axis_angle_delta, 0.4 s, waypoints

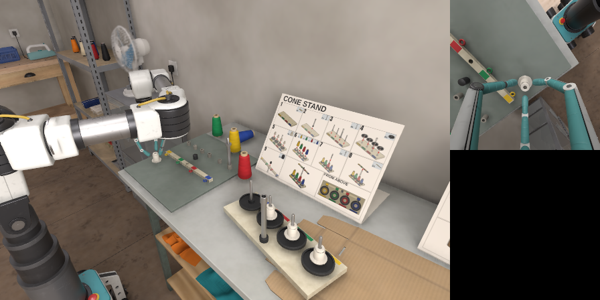R 506 13 54, 0 0 -100, -33 94 0, 39, tips 0 -26 199, 23 13 199, -22 13 199. Base. Camera 73 -961 630, 55 67 -50, 75 -66 -6

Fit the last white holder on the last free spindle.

position: 0.0 0.0 -1.8; rotation: -0.48 -0.05 0.88 0.7; gripper: 3.9; thumb: 0.0 0.0 0.0; index: 0.0 0.0 0.0; middle: 0.0 0.0 0.0
base: 0.0 0.0 0.0
